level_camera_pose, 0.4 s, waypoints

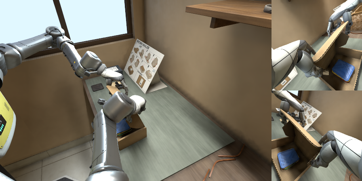R -37 502 528, -5 97 24, 55 -18 82, 36, tips 13 15 134, 16 88 135, 7 47 79, -11 43 71. L -117 502 685, 16 97 -20, -98 18 7, 37, tips 13 -14 134, 16 -88 135, 7 -46 80, -11 -43 71. Base. Camera 690, -3 58 82, 100 6 0
R491625382495597524555482582036t500500500i500500500m500500500r500500500 L471625421516597480402518507037t500500500i500500500m500500500r500500500 B500500500

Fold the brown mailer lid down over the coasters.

R490626383495597524554482582034t500502499m500501503 L471626420516597481402517507021t501494499m500500502
